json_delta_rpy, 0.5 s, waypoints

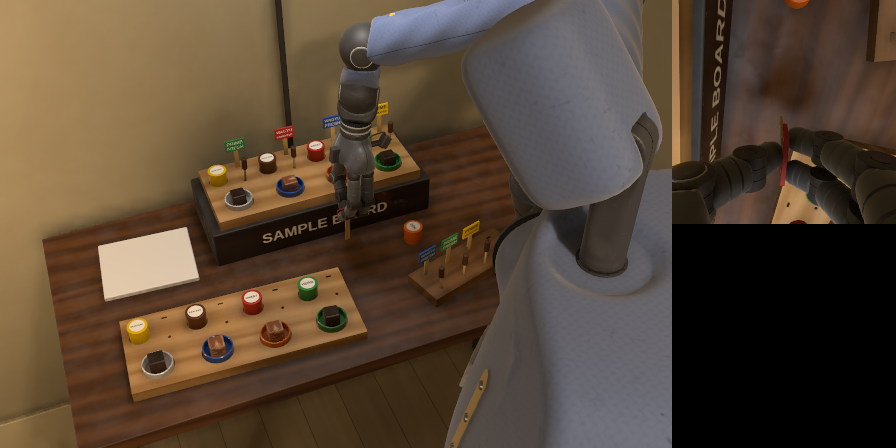R 491 -727 150, 8 12 -99, -69 73 3, 0, tips 0 -12 176, 15 11 178, -15 10 178. Base. Camera 110 559 1298, 23 -71 -66, -96 -27 -4

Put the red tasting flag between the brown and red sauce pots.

{"arm": {"position": {"x": 143.9, "y": 129.3, "z": -9.4}, "rotation": {"roll": 0.5, "pitch": 0.3, "yaw": -5.0}, "thumb": {"thumb_x": 0.0, "thumb_y": 7.8, "thumb_z": -3.2}, "index": {"index_x": 0.0, "index_y": -4.4, "index_z": -1.9}, "middle": {"middle_x": 0.0, "middle_y": -4.9, "middle_z": -2.0}}}
